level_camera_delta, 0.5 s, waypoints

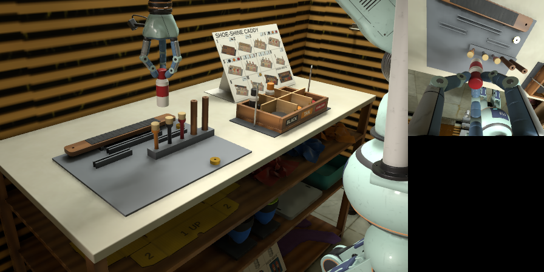R -107 268 971, 0 100 -1, 85 0 53, 21, tips 0 -19 146, 16 9 146, -16 8 147. Base. Camera 527, 1 43 91, 100 -2 0

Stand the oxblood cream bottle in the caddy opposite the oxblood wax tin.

R638486643500500500486t500511496i488492493m513491492
